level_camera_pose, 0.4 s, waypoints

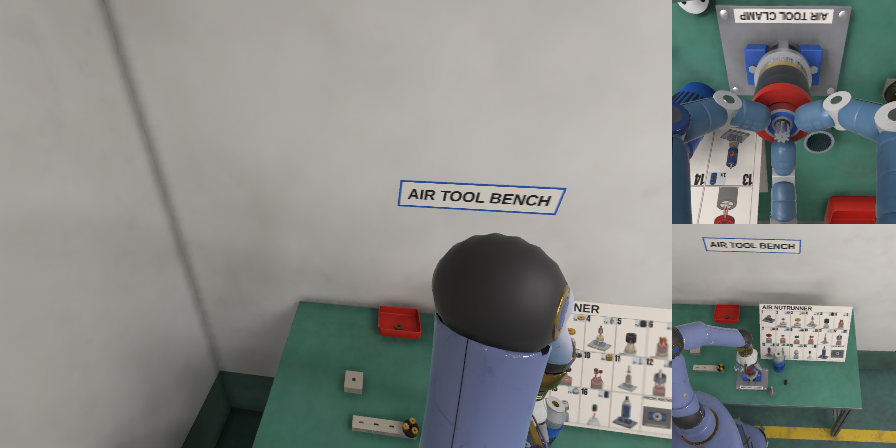R 326 651 307, 0 100 0, -80 0 60, 20, tips 0 -19 133, 15 8 132, -15 9 133. Base. Camera 789, 0 50 86, 100 0 0
R581663327500600500420500560020t500500500i500500500m500500500 B500500500

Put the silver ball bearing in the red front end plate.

R581663327500600500420500560005t500504498i497498498m504497497
